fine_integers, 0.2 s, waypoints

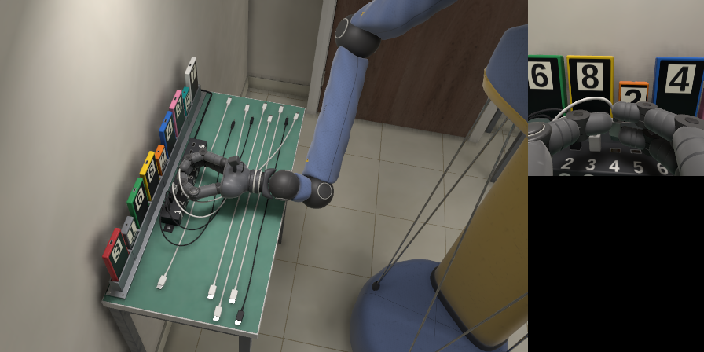R 728 -451 885, 84 -55 -3, -55 -84 -4, 3, tips 0 -16 160, 15 5 161, -15 14 161. Base. Camera 896 324 1889, -28 -54 -79, -91 41 4
72830,-45129,88538,19274,-6198,18949,298,0,-1606,15979,1517,476,16067,-1517,1408,16069,0,0,0

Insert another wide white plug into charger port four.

73063,-45104,88315,19003,-6299,18953,0,0,-927,15600,1517,62,15784,-1517,828,15831,-1,8,4
